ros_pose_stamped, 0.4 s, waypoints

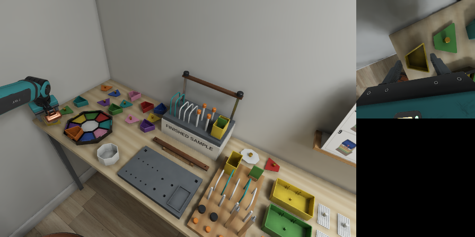R 700 215 49, 18 26 -95, 82 -57 0, 74. Base. Camera 45 -512 764, 73 5 -68, 13 -99 7
pose: {position: {x: 0.7005, y: 0.2153, z: 0.0491}, orientation: {x: -0.876, y: -0.456, z: -0.139, w: 0.074}}
gripper: {position: 0.0740}
base: {forward: 0.0000, left: 0.0000, turn_left: 0.000}

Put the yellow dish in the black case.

pose: {position: {x: 0.7013, y: 0.2149, z: 0.0318}, orientation: {x: -0.876, y: -0.455, z: -0.139, w: 0.074}}
